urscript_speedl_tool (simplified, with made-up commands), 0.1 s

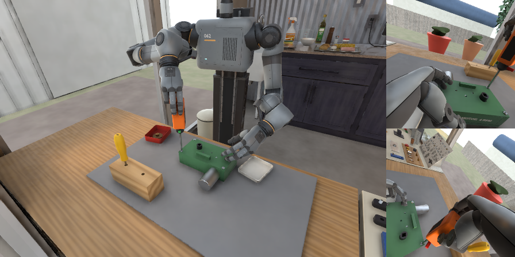R -67 294 615, -1 100 -2, 7 -2 -100, 35, tips 24 20 124, 26 73 125, 6 71 124, -14 43 56. L 115 462 599, -75 61 25, 33 2 94, 79, tips 17 1 124, 28 -95 125, 6 -95 125, -13 -40 66. Camera 548, -2 53 85, 100 4 0

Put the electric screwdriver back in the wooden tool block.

right: speedl(in_tool([-0.003, -0.004, -0.020, 0.04, -0.01, -0.07]), a=5)
right: rq_move(201)
right: set_thumb([0.000, 0.000, 0.000])
right: set_index([0.000, 0.000, 0.000])
right: set_middle([0.000, 0.000, 0.000])
right: set_ring([0.000, 0.000, 0.000])
left: speedl(in_tool([0.000, 0.000, 0.000, 0.00, 0.00, 0.00]), a=5)
left: rq_move(48)
left: set_thumb([0.000, 0.000, 0.000])
left: set_index([0.000, 0.000, 0.000])
left: set_middle([0.000, 0.000, 0.000])
left: set_ring([0.000, 0.000, 0.000])
